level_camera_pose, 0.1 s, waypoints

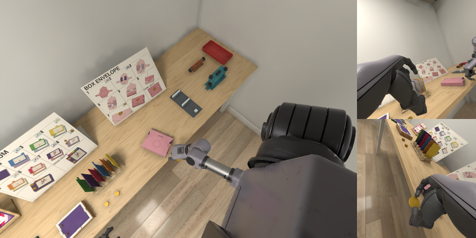R 0 936 143, 0 100 1, -100 0 0, 14, tips 15 25 108, 23 65 109, 5 44 65, -12 42 57, -28 40 52. L -263 791 -183, 15 63 76, 31 70 -64, 37, tips 16 -11 115, 24 -82 116, 5 -44 74, -11 -40 66, -27 -38 59. Base. Camera 1768, 0 93 38, 100 0 0
R500734286500600501400500500014t500500500i500500500m500500500r500500500l500500500 L434698204515563576531570436037t500500500i500500500m500500500r500500500l500500500 B500500500

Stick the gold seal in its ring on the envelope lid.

R485731296500600500401500511000t500503499i500496498 Lt501499500i500499500 B500501500
